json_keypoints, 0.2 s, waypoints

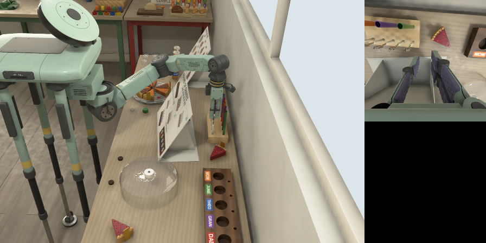R 751 -23 202, -1 0 -100, 6 -100 0, 26. Base. Camera 624 -1328 1045, -1 82 -57, 100 3 2
{"arm": {"points": [752.6, -22.9, 322.2, 750.0, 0.2, 202.3, 752.8, -45.3, 202.1]}, "base": [0.0, 0.0, 0.000]}

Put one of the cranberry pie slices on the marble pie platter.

{"arm": {"points": [768.0, -35.8, 309.2, 773.3, -13.9, 189.2, 762.1, -57.6, 189.2]}, "base": [-0.1, 0.0, 0.000]}
